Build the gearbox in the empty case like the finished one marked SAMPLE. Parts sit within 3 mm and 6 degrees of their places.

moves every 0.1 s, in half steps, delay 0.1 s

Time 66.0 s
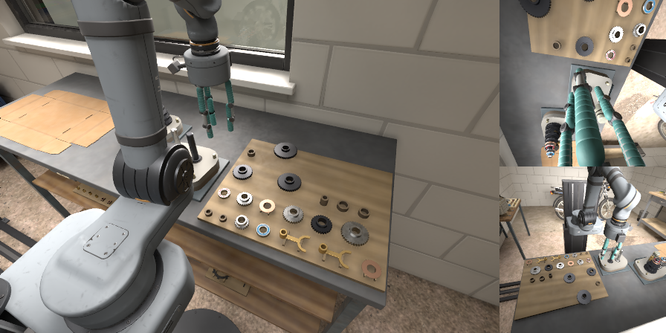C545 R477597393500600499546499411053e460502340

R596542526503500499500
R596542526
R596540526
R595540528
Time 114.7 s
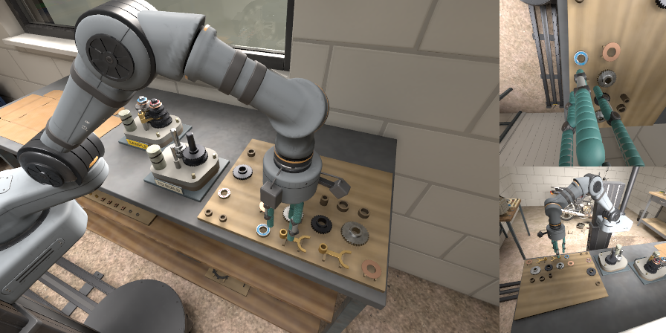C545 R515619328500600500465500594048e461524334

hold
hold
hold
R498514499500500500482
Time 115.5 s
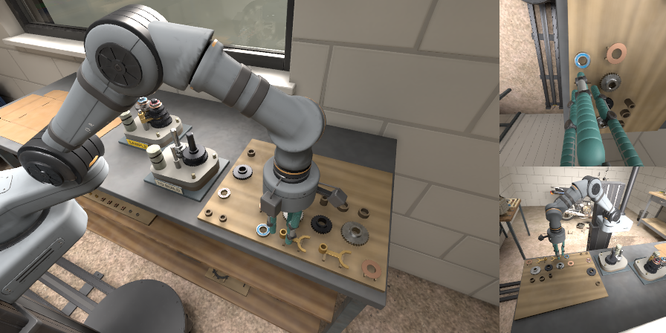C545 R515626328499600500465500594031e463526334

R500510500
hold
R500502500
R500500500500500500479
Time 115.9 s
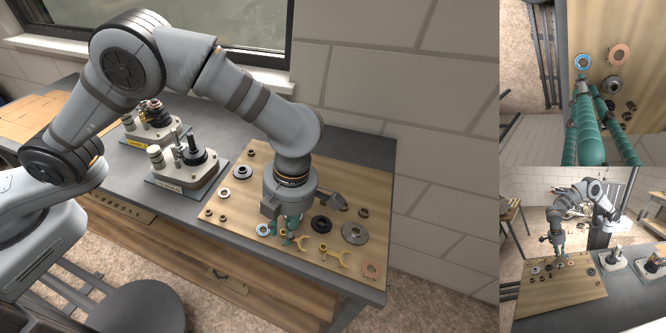C545 R515628328500600500465500594029e464527334

R500500500
hold
hold
hold
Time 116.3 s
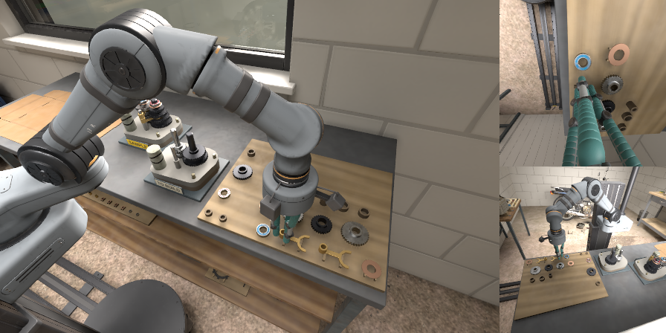C545 R515628328500600500465500594017e464527334

hold
hold
hold
hold
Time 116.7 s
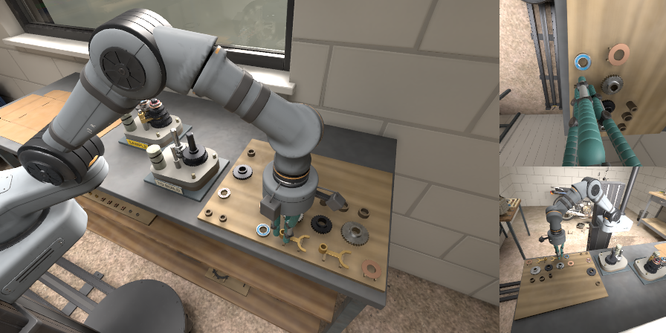C545 R515628328500600500465500594016e464527334

hold
R499476502
R493452505
R474444520500490500500
R454448535500480500500
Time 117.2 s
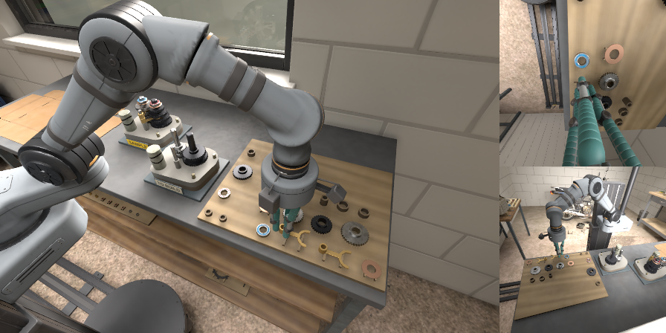C545 R514621329500600500464500593016e461525334

R437454549500472500500
R424460558499468502500
R421464560501468503500e432454532
R422464561501468503500e430460528
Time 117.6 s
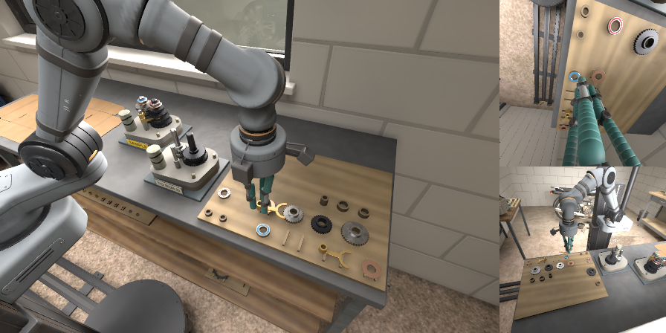C545 R500612340501600500445501583016e448514341

R421464560501466503500
R420464562501466503500
R419462564501466503500
R420462562500466504500
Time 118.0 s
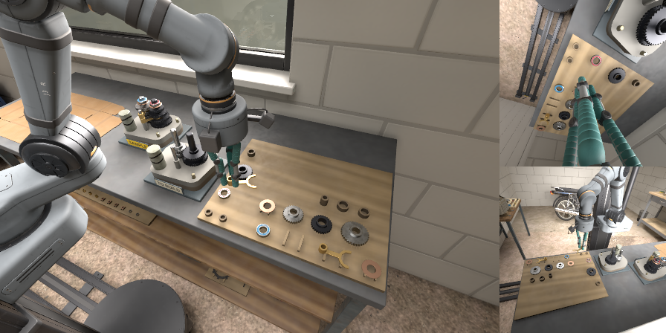C545 R482604353501600500426501567016e431506348

R421464560499468502500
R422464561499468502500
R420466562501466503500
R420468562501466503500
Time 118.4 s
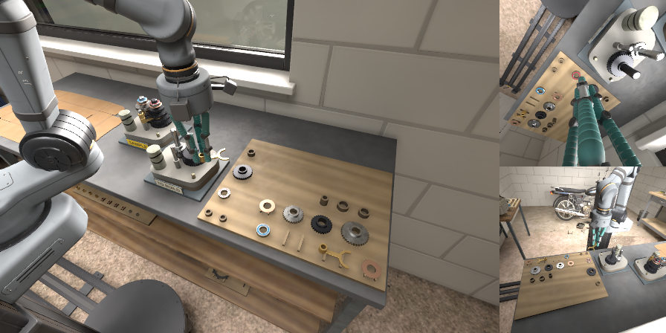C545 R465596366501600500412501547016e413502352

R420476562501466503500
R419484564499466502500
R431498555499472502500
R449512540501478503500
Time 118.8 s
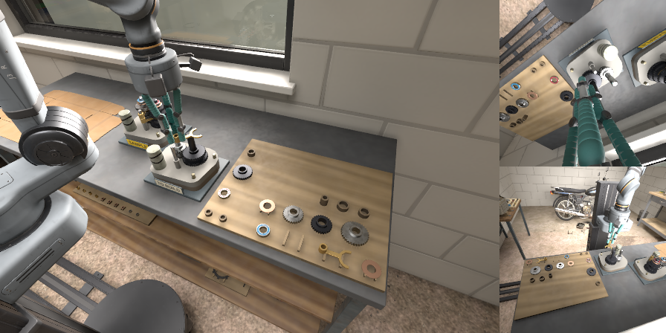C545 R448591379501600500403501523016e398501354

R471524522
R487528511502496501500
R495522504
R499514502
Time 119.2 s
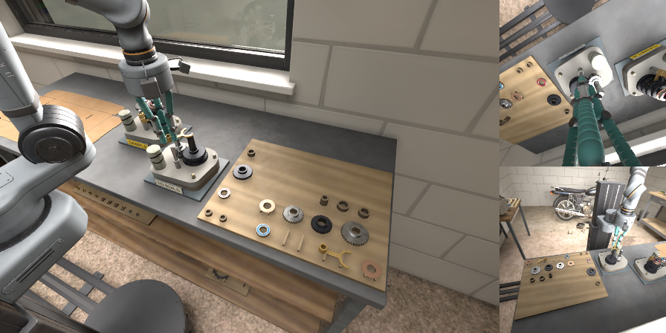C545 R442596383500600500401500516016e395501356

R500508500
hold
hold
R500500500
hold
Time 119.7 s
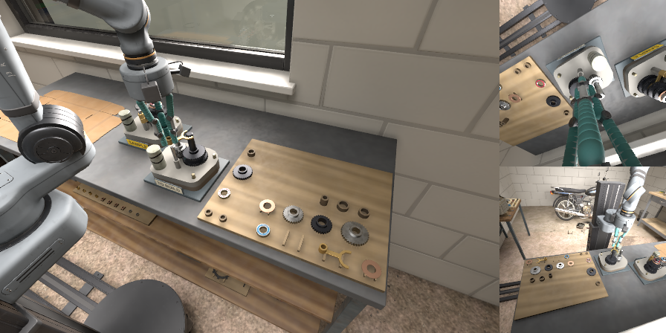C545 R442598383500600500401500516016e395501356

hold
R501508498500502500500
R504516498500504500500
R504518498
R501514498
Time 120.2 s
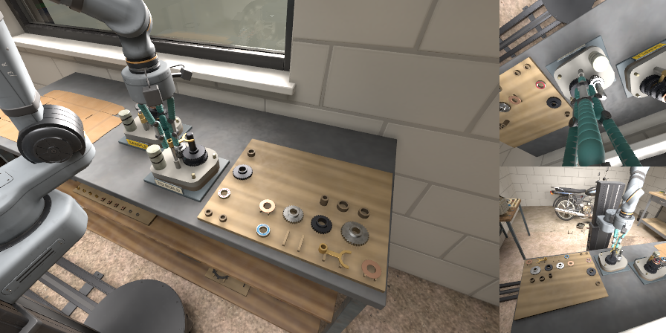C545 R442600383500600500402500517016e396501357

R500508500
hold
hold
R500500500
R500502500
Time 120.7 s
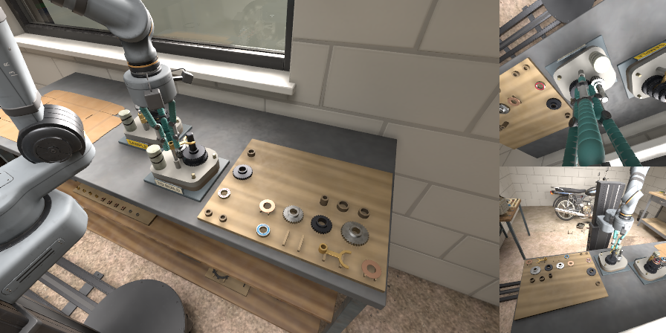C545 R442602383500600500402500518016e397501357

R500518500
R498532499
R498532499
R498522499
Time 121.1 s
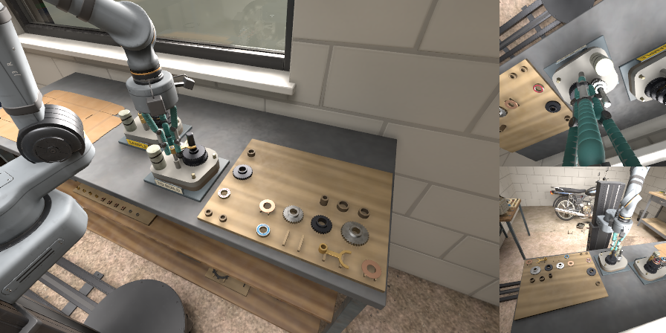C545 R442606383500600500402500518016e399501359

R498512499
R500508500
hold
R500502500
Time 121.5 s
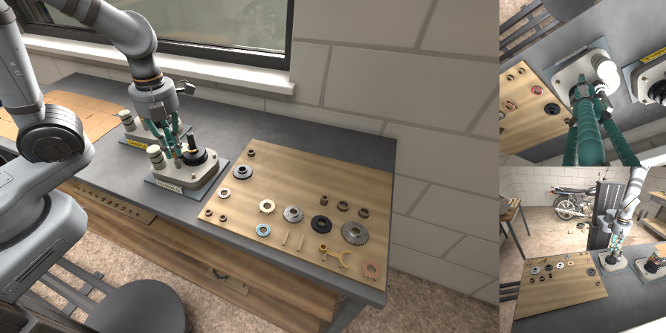C545 R442609383500600500402500517016e400501360

hold
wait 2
R500502500
R500504500500502500500
R500508500
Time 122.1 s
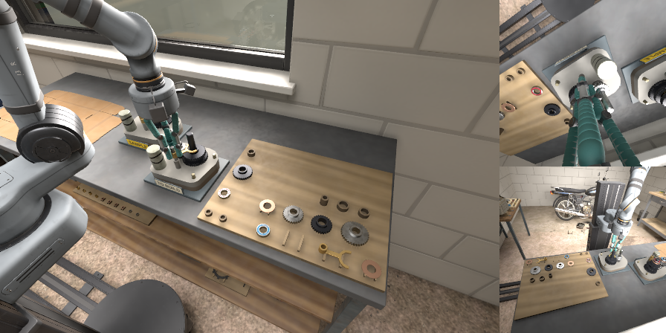C545 R442610383500600500402500518016e401501360

R500510500
R500512500
R500512500
R500508500
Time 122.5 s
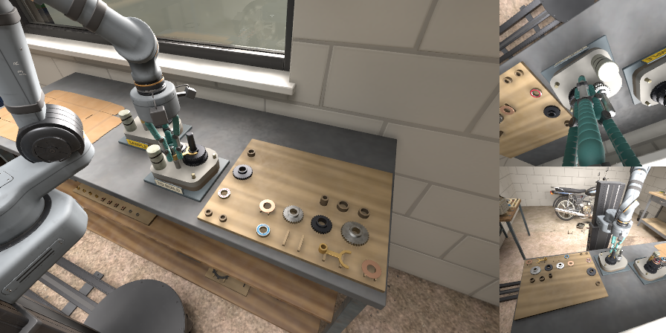C545 R442612383500600500402500518016e402501361

hold
hold
R500500500500500500510
hold
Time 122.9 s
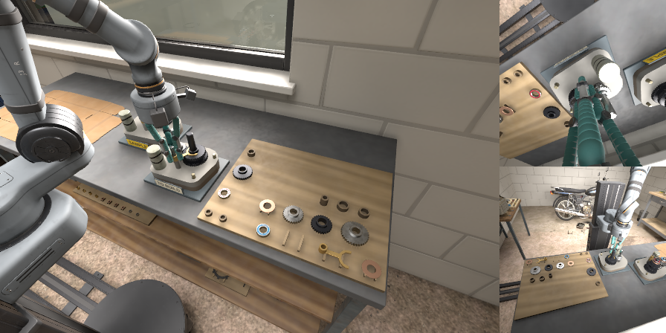C545 R442613383500600500402500518016e402502361

hold
hold
hold
hold
R500474500
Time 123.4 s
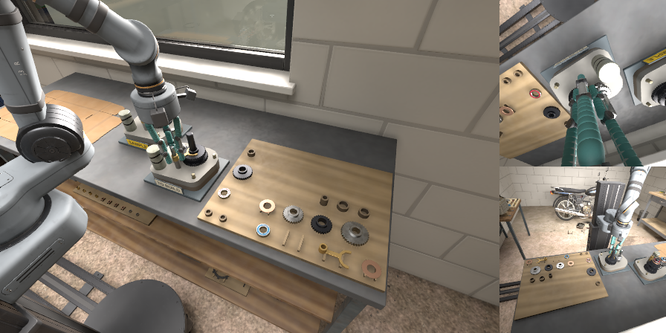C545 R442613383500600500402500518026e402502361

R500444500
R503418499e467496469
R507408500500500500526
R526428499
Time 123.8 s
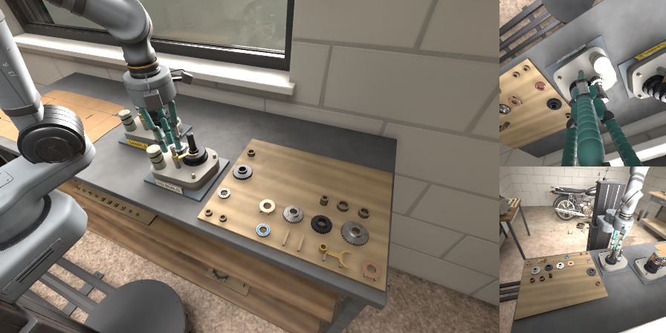C545 R442599383501600500402501518026e397501357

R548458501
R580488503
R601510501
R604532501
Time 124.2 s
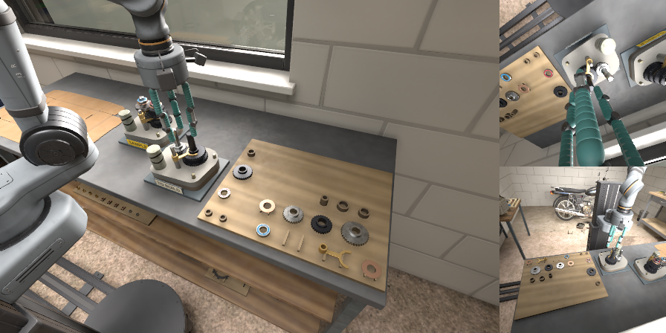C545 R452591383500600500402500518049e402501356

R599548500500500500500
R590564502
R583578500
R577582499
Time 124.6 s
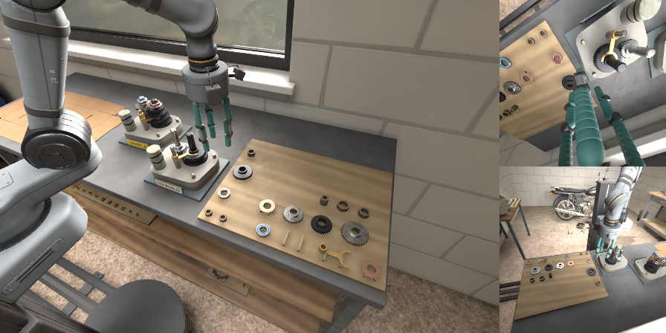C545 R475603383499600499402499518052e424506362

R570576499
R553564501
R533548503
R516530500
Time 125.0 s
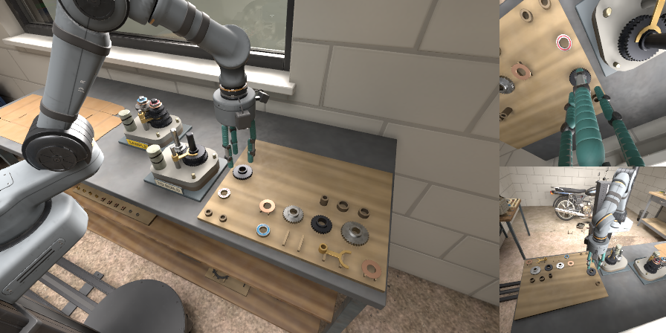C545 R488618384499600499402499518052e441515365

R505518499
R501510498
hold
hold
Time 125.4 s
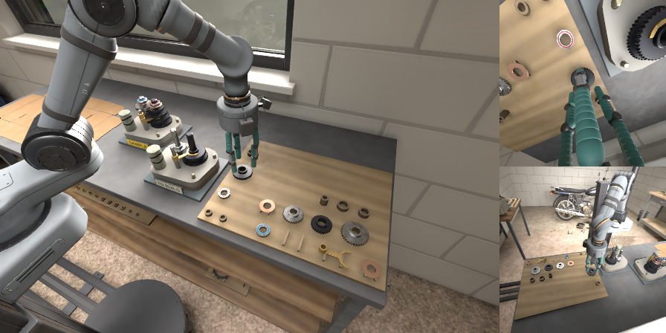C545 R490622383500600500402500518052e444517366

R499500502
hold
hold
R499514502500500500488
R496526502
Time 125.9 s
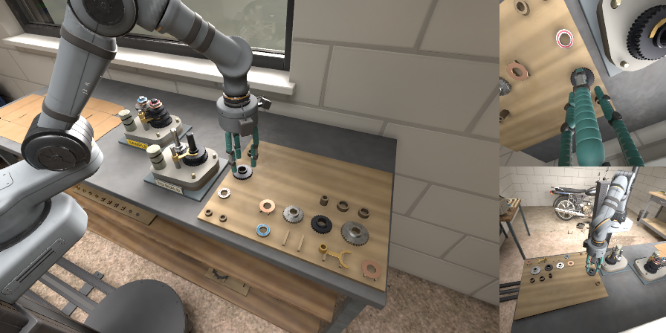C545 R490622384500600500402500518052e444517366

R496528502
R497522501
R500514500
R501510498
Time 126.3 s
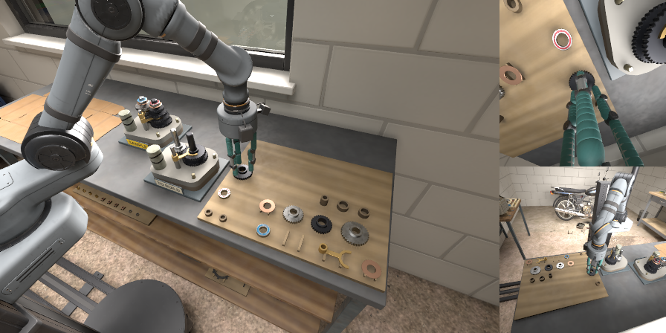C545 R489627384500600500402500518040e445519367

hold
hold
R500500500500500500478
hold
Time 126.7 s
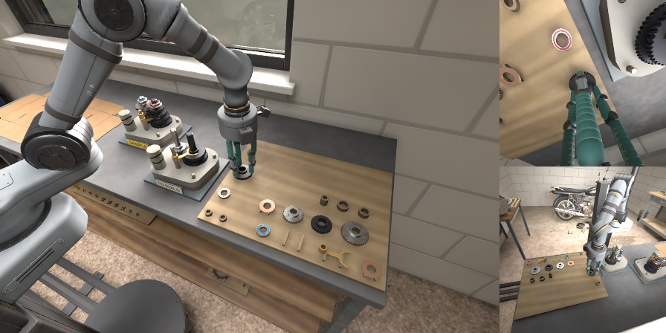C545 R489628384500600500402500518040e446519367

hold
hold
hold
hold
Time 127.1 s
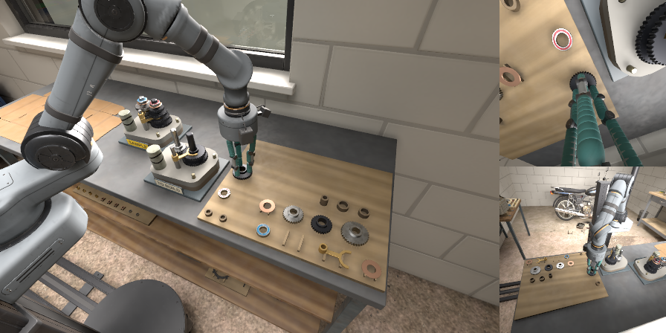C545 R489628384500600500402500518028e446519367

hold
hold
hold
hold
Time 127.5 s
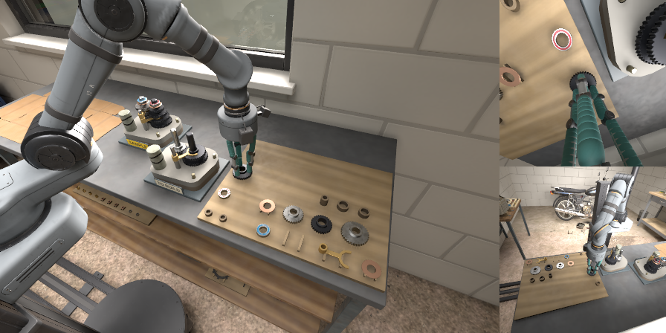C545 R489628384500600500402500518028e446519367

R496474502
R489446503
R471424506
R450414510
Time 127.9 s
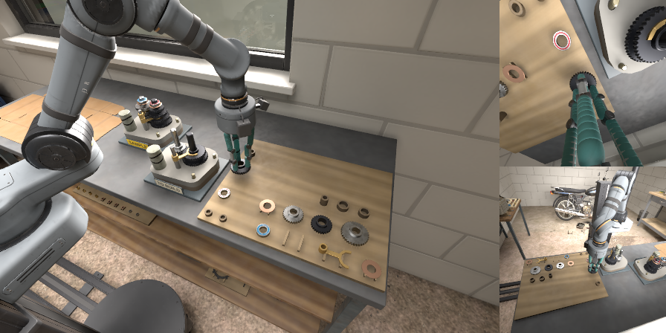C545 R488623384500600500402500519028e443517367

R438412515
R433414516
R432418513
R431420515
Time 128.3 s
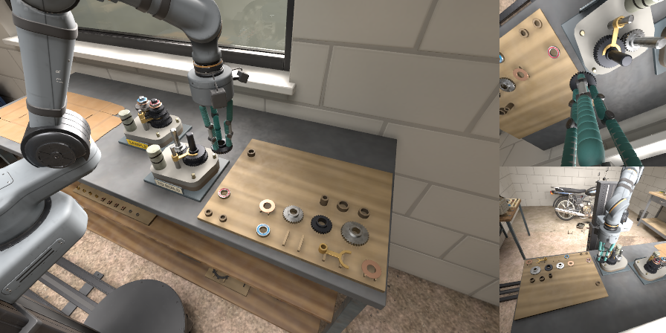C545 R474602387501600500402501519028e427507364

R425432516
R423452517
R435478515
R457500510
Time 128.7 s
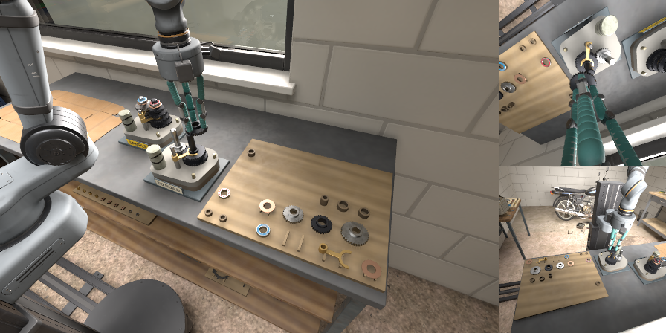C545 R458590390501600500402501518028e410502361

R479510504
R494510503
R497506501
R500504500
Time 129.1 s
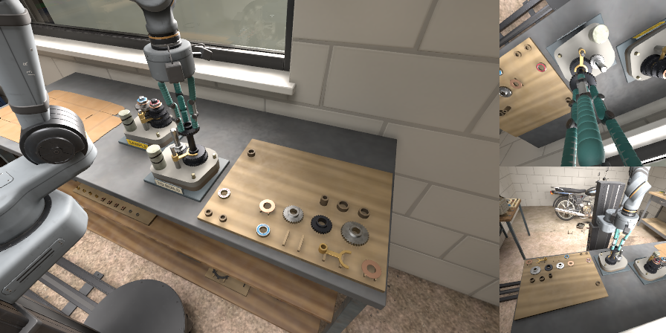C545 R454592391500600500402500519028e406502362

R500502500
hold
hold
R499508502
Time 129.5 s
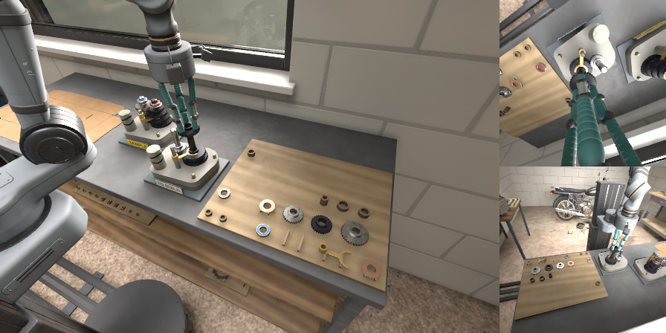C545 R454592391500600500402500518028e406502362

R499516502
R499518502
R499514502
hold
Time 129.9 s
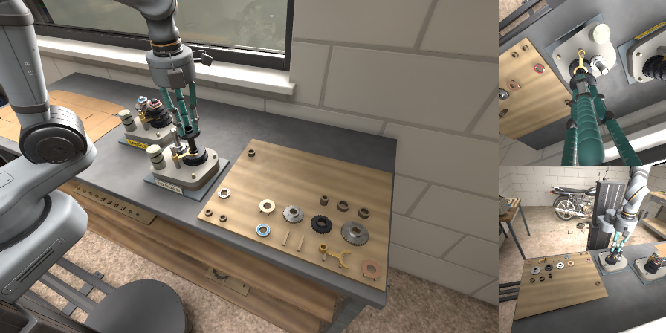C545 R454595392500600500402500518028e407502362

hold
hold
R500518500
R500538500
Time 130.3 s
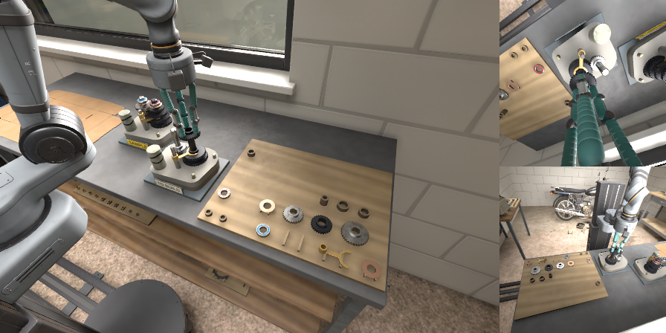C545 R454596392500600500402500518028e407502363

R502546501
R502542501
R500532500
R500524500
